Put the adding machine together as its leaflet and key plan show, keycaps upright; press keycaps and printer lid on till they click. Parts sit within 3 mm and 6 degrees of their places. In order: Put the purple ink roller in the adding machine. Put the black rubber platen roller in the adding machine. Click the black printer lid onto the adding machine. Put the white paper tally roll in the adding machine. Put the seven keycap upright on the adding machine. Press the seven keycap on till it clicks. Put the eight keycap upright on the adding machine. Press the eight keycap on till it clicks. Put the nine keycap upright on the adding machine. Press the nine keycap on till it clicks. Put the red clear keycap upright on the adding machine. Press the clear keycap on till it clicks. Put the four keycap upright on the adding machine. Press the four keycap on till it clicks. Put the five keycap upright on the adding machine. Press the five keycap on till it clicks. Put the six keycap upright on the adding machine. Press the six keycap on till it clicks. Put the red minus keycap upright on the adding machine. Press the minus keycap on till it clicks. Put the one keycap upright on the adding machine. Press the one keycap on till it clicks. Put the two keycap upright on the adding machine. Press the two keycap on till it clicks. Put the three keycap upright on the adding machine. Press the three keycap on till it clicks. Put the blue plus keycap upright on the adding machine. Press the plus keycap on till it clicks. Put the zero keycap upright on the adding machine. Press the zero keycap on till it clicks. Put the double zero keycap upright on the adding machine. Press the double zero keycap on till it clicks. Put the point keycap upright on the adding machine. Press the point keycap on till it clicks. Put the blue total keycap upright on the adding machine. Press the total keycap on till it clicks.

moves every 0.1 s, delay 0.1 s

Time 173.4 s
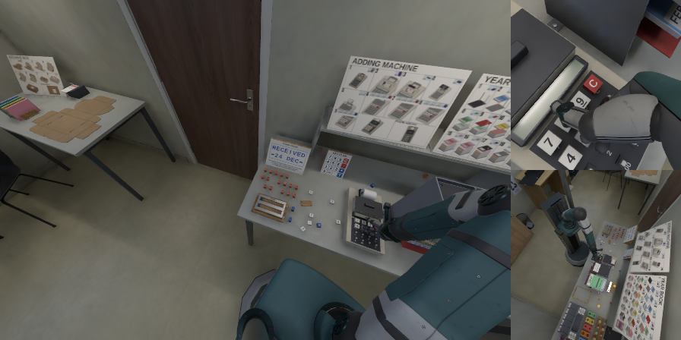C554 R624699309460583539582551475000t564544613i520541618m505537605e596559272

Ri501519508
R499504501i499519508
R498494501499497500500i498519508
R496484502498493500500
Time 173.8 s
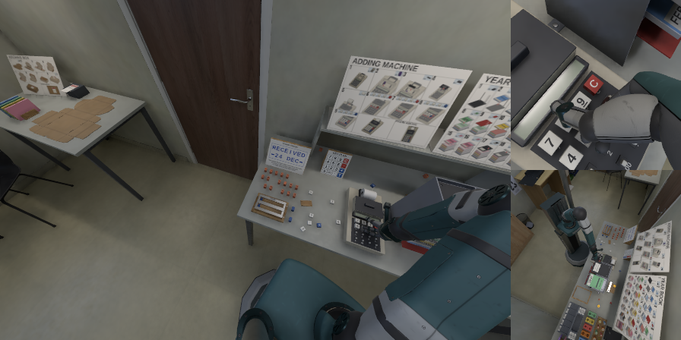C554 R623698309460583538583551476000t564544613i520546620m505537605e595558271

R492481505496481498500i499519506
R488485509494469497500i502508502
R484490513493463497500i502493498
R483495514493462497500i502486496
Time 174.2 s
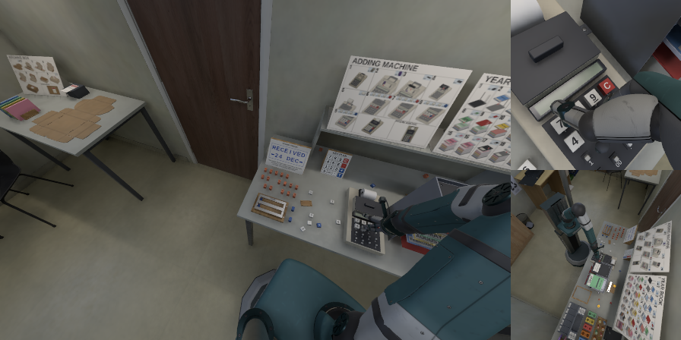C554 R619691311453587515588547505000t564545613i520561626m505537605e591554270

R481499513493462497500i500487496
R481501513494462497500
R480502514494462498500
R480503514494461498500i500499499
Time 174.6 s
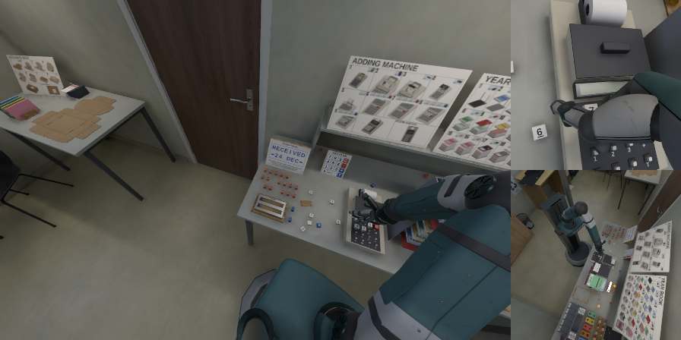C554 R612692315456588486578546542000t564545613i520548622m505537605e588554273

R479505514495461498500
R479505515496462497500
R479506516497463497500
R480507516497465497500
